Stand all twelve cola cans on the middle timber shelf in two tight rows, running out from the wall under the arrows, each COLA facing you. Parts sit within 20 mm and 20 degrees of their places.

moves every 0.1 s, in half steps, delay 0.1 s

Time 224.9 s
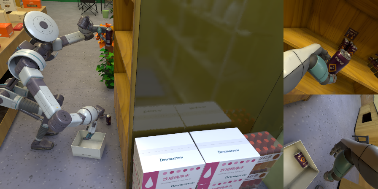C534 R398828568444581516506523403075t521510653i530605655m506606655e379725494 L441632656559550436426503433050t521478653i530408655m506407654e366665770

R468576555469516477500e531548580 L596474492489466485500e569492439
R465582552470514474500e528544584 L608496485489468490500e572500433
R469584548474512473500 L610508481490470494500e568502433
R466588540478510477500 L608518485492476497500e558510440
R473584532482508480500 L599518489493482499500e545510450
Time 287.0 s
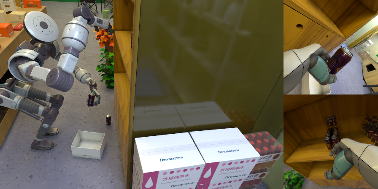C534 R434606617492571570600505506063t521516653i530599655m506599654e393644493 L394790640463526411407485534050t522478653i530408655m505407654e301747764

R446516526495468504500 L469392499481518487500
R445520528497468504500 L464392499482518486500
R446524530497466504500 L460394499482516486500
R445526533496466502500e518514520 L460394499484514485500e488484512
R443526538495468503500e520510524 L458394500485514487500e492480515
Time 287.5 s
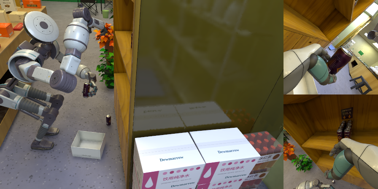C534 R418611624469574560593509536063t521516653i530599655m506599654e397649497 L384759639451517414414504550050t522478653i530408655m505408654e296743768

R439528540495468503500e523510529 L459392502487514486500e496480515
R439532540495468503500e527514534 L458392500489514485500e498482514
R439534540495468503500e529514537 L462392500491514485500e505480515
R439532540495468503500e529512542 L464390499491514485500e511478515
R440532542493468503500e530512545 L467388500491514485500e520478515
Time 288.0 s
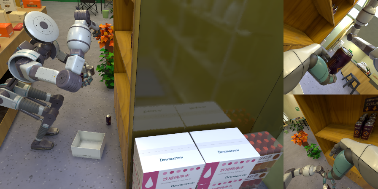C534 R401619633454576546579512560063t521516653i530599655m506599654e403651505 L373732640444517419422520559050t522478653i530408655m505408654e297737772

R441532539493468503500e529510548 L470388501493514486500
R443532538493468503500e530514550 L474388501496516486500
R446530535493468503500e528512551 L478384501498516486500
R450530530494468505500 L483384501499516485500
R456528528494468505500 L487384502500516487500
